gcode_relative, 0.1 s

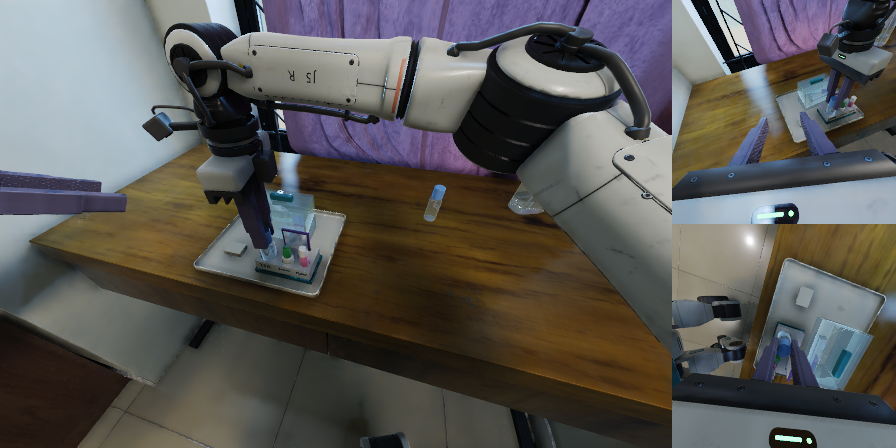R 456 93 91, 0 0 -100, 98 -18 0, 24. L 444 290 202, 67 -47 -57, -57 -82 0, 59. Base. Head -6 42. Camera 153 -9 380, 74 -8 -67, -10 -99 0

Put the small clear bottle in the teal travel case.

T1 G91 G1 X-0.1 Y0.0 Z-1.0 A0.0 B0.0 C0.0 S0.0
